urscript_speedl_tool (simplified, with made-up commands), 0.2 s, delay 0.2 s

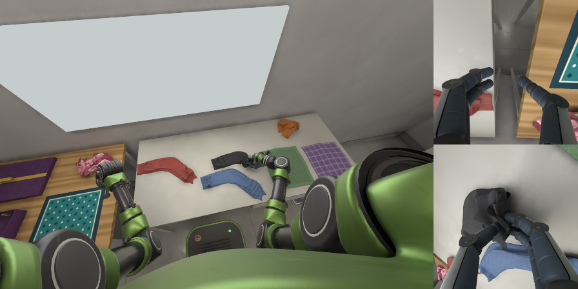R 214 864 419, -29 92 26, 68 40 -62, 0, tips 0 -9 146, 12 6 147, -12 5 147. L -523 818 245, 0 100 0, -99 0 -15, 42, tips 0 30 145, 12 -29 147, -12 -29 147. Base. Head -11 57. Camera 1701, 0 84 54, 100 0 0

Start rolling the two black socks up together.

right: speedl(in_tool([-0.003, -0.019, -0.014, -0.56, 0.00, 0.00]), a=5)
right: rq_move(255)
right: set_thumb([0.000, 0.000, 0.000])
right: set_index([0.000, 0.000, 0.000])
right: set_middle([0.000, 0.000, 0.000])
left: speedl(in_tool([0.000, 0.000, 0.000, 0.00, 0.00, 0.00]), a=5)
left: rq_move(169)
left: set_thumb([0.000, 0.000, 0.000])
left: set_index([0.000, 0.000, 0.000])
left: set_middle([0.000, 0.000, 0.000])
set_base([0.000, 0.000, 0.00])
set_head([0.00, 0.00])
